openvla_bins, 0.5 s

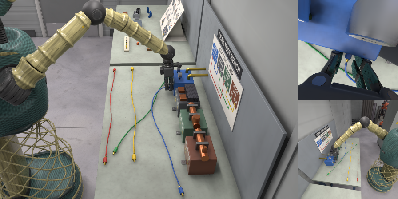R 122 -88 1796, 7 78 62, 5 62 -79, 33. Base. Camera 1938, 1 -79 -61

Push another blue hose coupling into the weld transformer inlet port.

93 120 88 128 137 136 83 128 128 128
